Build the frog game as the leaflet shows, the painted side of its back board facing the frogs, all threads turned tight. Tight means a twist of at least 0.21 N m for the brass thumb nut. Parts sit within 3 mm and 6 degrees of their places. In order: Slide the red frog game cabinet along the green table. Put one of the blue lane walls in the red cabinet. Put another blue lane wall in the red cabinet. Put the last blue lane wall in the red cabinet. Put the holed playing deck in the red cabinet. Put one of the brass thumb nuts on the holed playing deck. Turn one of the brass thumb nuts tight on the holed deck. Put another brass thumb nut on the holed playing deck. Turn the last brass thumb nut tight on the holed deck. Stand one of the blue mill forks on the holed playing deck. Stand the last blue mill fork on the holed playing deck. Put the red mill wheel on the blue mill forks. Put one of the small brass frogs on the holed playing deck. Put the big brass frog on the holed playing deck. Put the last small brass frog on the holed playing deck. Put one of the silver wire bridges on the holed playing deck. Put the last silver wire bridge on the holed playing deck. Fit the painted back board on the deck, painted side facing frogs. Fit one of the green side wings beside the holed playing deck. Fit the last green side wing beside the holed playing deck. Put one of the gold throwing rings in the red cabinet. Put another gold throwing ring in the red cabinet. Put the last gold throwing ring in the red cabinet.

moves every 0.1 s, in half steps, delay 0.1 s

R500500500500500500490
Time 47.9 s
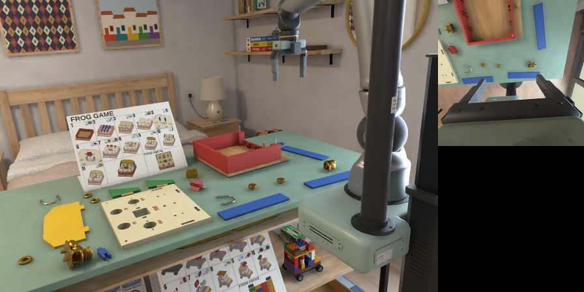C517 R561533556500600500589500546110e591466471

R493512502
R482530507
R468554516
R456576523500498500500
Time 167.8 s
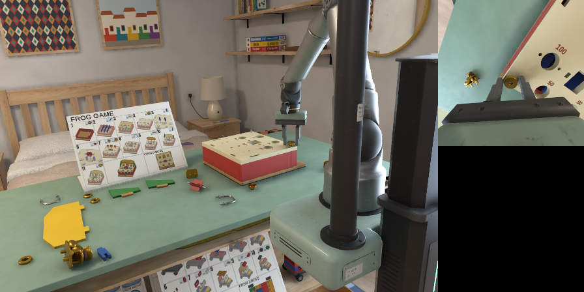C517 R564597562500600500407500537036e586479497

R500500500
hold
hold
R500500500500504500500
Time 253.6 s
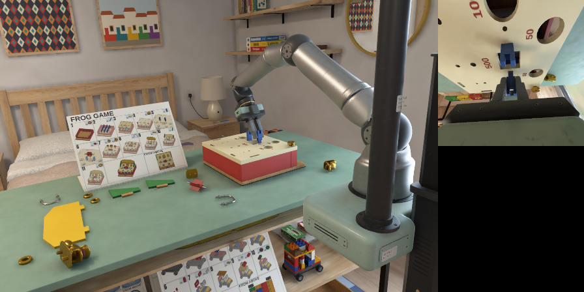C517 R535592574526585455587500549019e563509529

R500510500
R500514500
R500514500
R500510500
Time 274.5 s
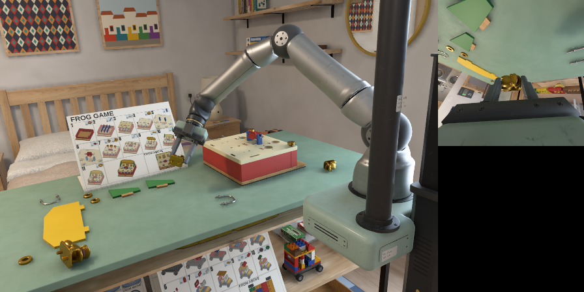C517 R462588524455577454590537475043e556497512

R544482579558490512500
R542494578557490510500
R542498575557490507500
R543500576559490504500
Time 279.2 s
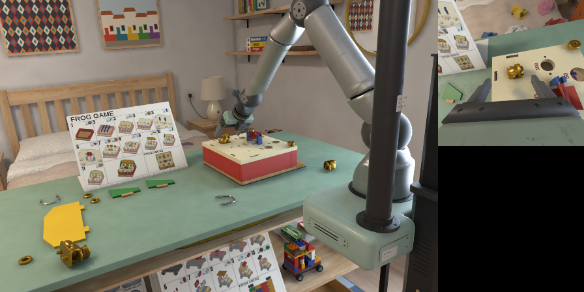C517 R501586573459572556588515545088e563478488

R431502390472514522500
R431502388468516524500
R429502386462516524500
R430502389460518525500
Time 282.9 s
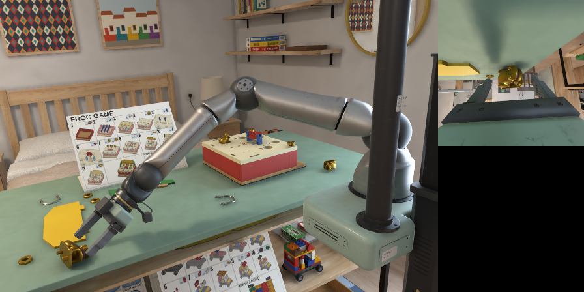C517 R404615433435555448564504423088e516535488

R475518487
R482516487
R491508491502500501500
R498502499502500501465
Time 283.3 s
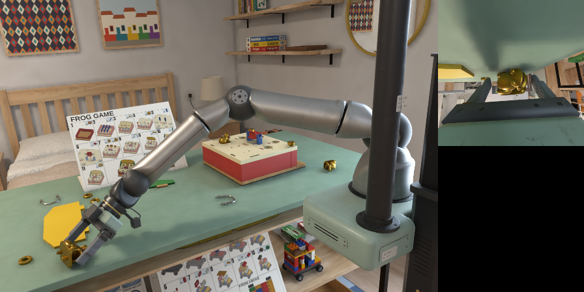C517 R400618431437556446567505426088e513540482

hold
R500500500
hold
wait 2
R502480501
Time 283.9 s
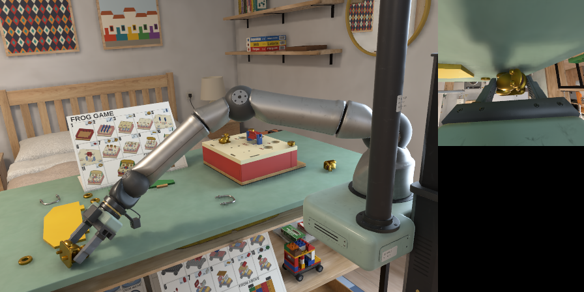C517 R400618431436556447567505426064e513540483

R505458506502500501500
R518436526510498503500
R535426550519496504500
R549418565525496506500
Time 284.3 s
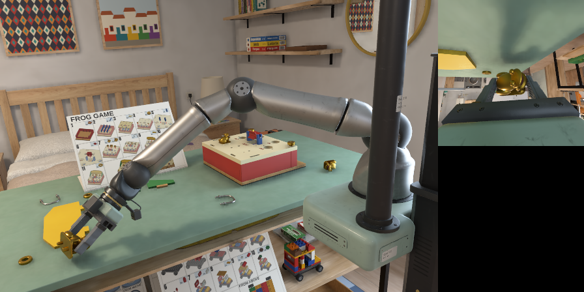C517 R403608435436558449567510427064e518526485

R556418573530496507500
R559424578532494506500
R563432583534492505500
R568450590536492504500
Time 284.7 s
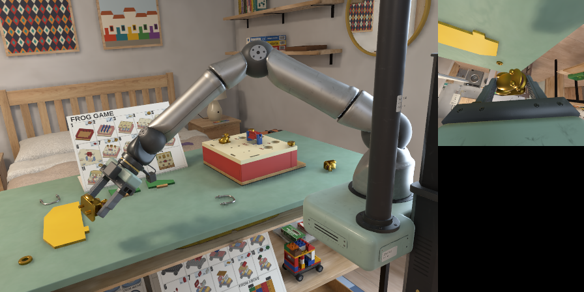C517 R416591451435565461569530434064e532503487

R572468598542490503500
R576484603546488501500
R578494604547488500500
R578500604548488498500
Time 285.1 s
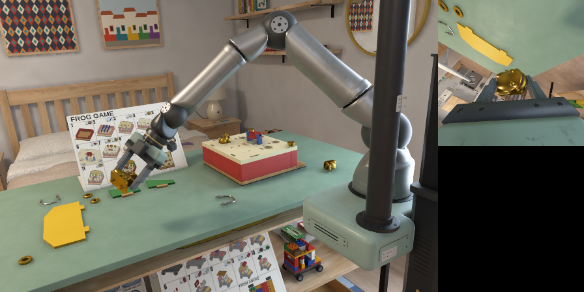C517 R432586472436574479573550453064e546489486

R578502604548486498500
R578500604547486497500
R579500605545488496500
R579500602545486493500
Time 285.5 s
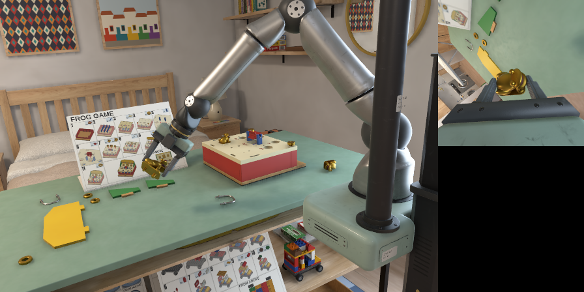C517 R450586495438579500577560480064e556481484

R579500605545486489500
R579500605545486486500
R580498603545486483500
R582498605545486483500
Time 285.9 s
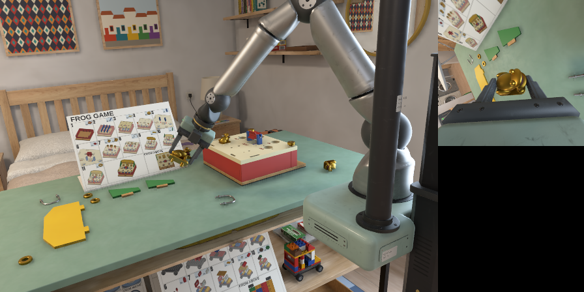C517 R468586517444581520583555509064e561476479

R580498603545486483500
R579496605543486482500
R578494604541486481500
R580494603536488482500
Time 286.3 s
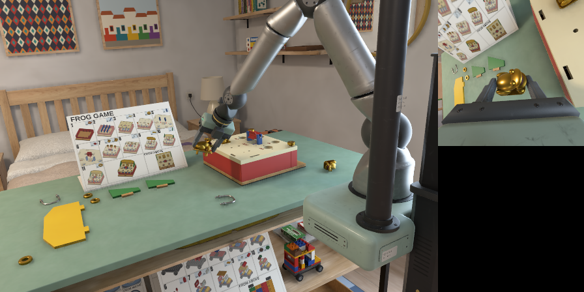C517 R485586540452578540587536534064e563475477

R580494601533490482500
R575494597529492484500
R566494586523494485500
R557498571518496486500e489506515
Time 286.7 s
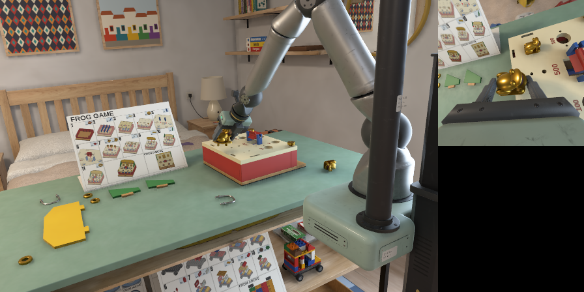C517 R502585561458573554587516546064e563476481

R541502552514496491500
R522510528509498494500
R510516510
R500512500
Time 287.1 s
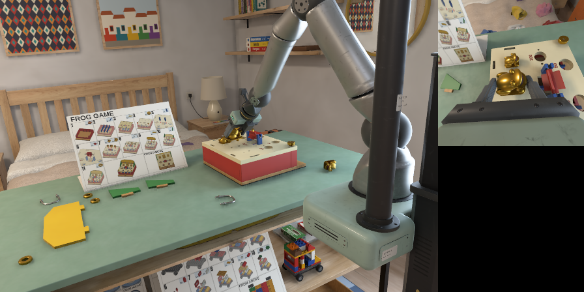C517 R510586571462571560587506549064e560477483

hold
hold
R501498498
hold
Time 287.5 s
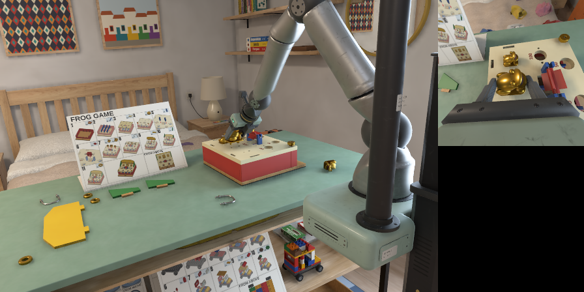C517 R510588571462571560587506549064e560478483

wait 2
R500502500
R503506500
R503508500500500497500
R503508500
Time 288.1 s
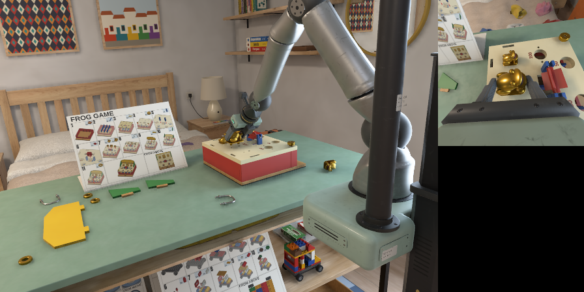C517 R510589571462571559587505549064e559478483

R501510498
R501510498
R500510500
R500510500
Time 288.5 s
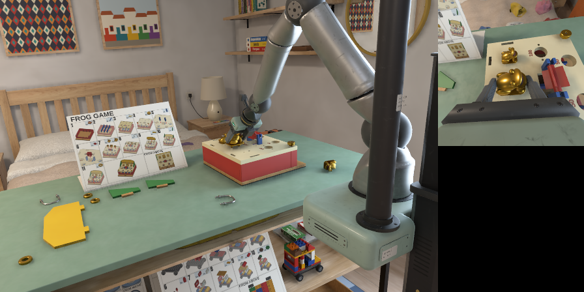C517 R510592571463571560587505549064e557480484

R501510498
R501508498
R501510498
R501508498
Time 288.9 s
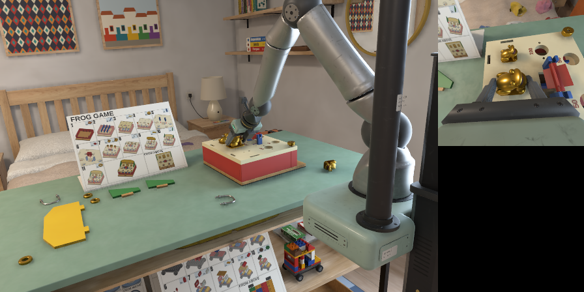C517 R510594571462571560587505549064e555481485

hold
hold
R500498500500500500500
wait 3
R500500500500500500518
hold
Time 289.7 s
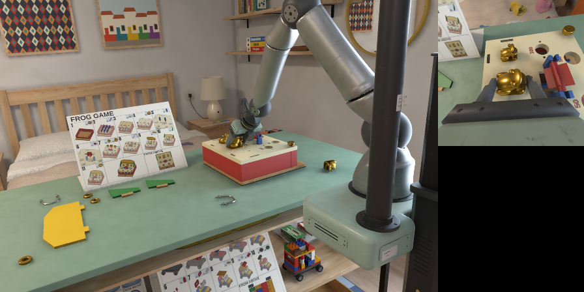C517 R510594571462571560587505549071e555481485

hold
hold
R501500498
R507490490
R514478481498502499500
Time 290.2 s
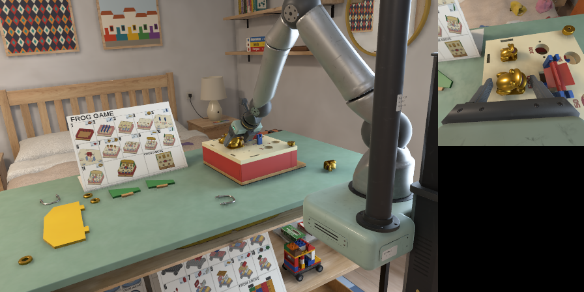C517 R511594570462571559587505549081e556480484

R520464463
R522454447501502498486
R515464432501506498500
R502486422501510498500e493492411
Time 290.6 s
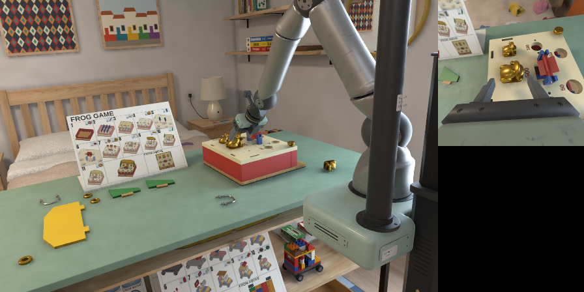C517 R515585559465571560588504547067e562474471

R496498420502514497500e480504406
R495500422504514498500e474512397
R495502425504514498500e471522387
R495500432502514497500e472532383
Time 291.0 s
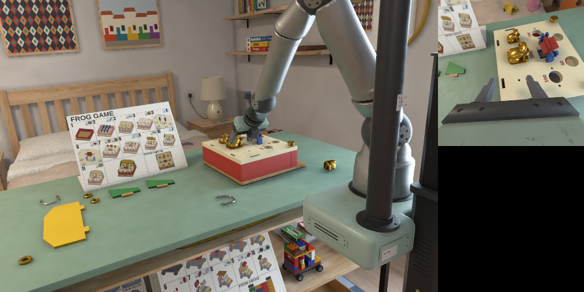C517 R514585541472571565593502537067e557476449

R495500439502514497500e473540384
R496500455504510498500
R497500470503506500500
R499500487
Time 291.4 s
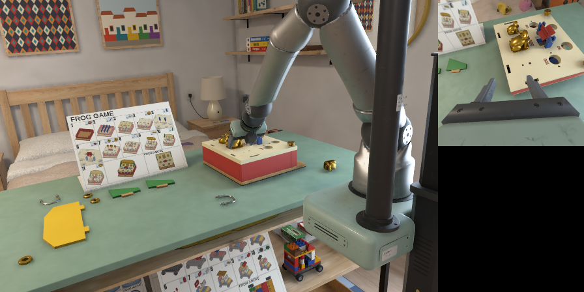C517 R513585531478570568595500530067e553483429

R501500496500502500500
hold
hold
hold
